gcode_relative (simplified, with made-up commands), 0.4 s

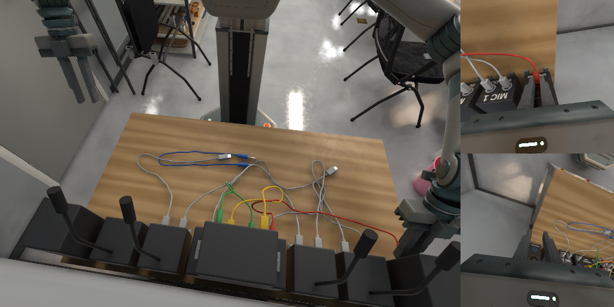R 500 -401 202, 42 7 -91, -17 99 0, 30. L 790 507 59, 44 0 -90, 0 100 0, 14. Base. Camera 934 81 693, -52 -7 -85, -13 99 0

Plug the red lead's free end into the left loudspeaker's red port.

T1 G91 G1 X0.7 Y0.3 Z-0.2
T2 G91 G1 X-9.3 Y0.8 Z-2.4 A-0.1 B2.1 C0.0 S0.2
M100 (base) 0.5 0.1 -0.1
